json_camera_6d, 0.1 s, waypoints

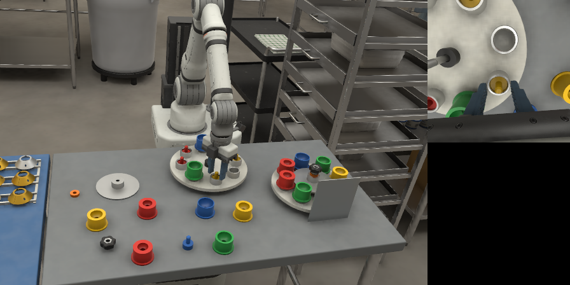R 10 98 1463, -9 85 52, 74 41 -53, 39. Base. Camera 912, 10 -85 -52
{"arm": {"position": [0.010, 0.098, 1.463], "rotation": [0.666, -0.337, 0.666, 0.740, 0.411, -0.532], "gripper": 0.039}, "base": [0.000, 0.000, 0.000]}

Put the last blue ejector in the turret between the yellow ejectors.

{"arm": {"position": [0.010, 0.096, 1.461], "rotation": [0.667, -0.334, 0.666, 0.739, 0.410, -0.535], "gripper": 0.054}, "base": [0.000, 0.000, 0.000]}
